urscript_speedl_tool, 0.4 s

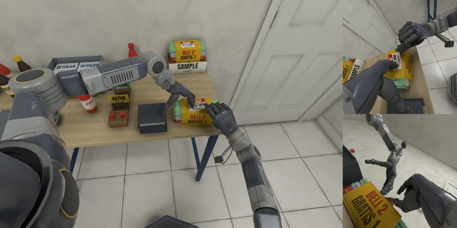R 146 510 445, -42 13 90, -39 -92 -4, 4, tips 16 33 124, 16 61 126, 6 44 74, -10 40 66, -21 39 59. L 29 521 445, -10 98 -16, -89 -16 -43, 96, tips 15 19 119, 21 -113 120, 4 -117 121, -12 -114 118, -28 -111 98. Base. Head 18 51. Camera 618, 0 78 63, 100 0 0

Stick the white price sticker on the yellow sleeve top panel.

speedl(in_tool([-0.004, -0.003, -0.011, 0.00, 0.00, 0.00]), a=5) # right
rq_move(243) # right
set_thumb([0.000, 0.000, 0.000]) # right
set_index([0.000, 0.000, 0.000]) # right
set_middle([0.000, 0.000, 0.000]) # right
set_ring([0.000, 0.000, 0.000]) # right
set_little([0.000, 0.000, 0.000]) # right
speedl(in_tool([0.000, 0.000, 0.000, 0.00, 0.00, 0.00]), a=5) # left
rq_move(0) # left
set_thumb([0.000, 0.000, 0.000]) # left
set_index([0.000, 0.000, 0.000]) # left
set_middle([-0.001, 0.007, 0.001]) # left
set_ring([0.000, 0.000, 0.000]) # left
set_little([0.000, 0.000, 0.000]) # left
set_base([0.000, 0.000, 0.000])
set_head([0.00, 0.00])
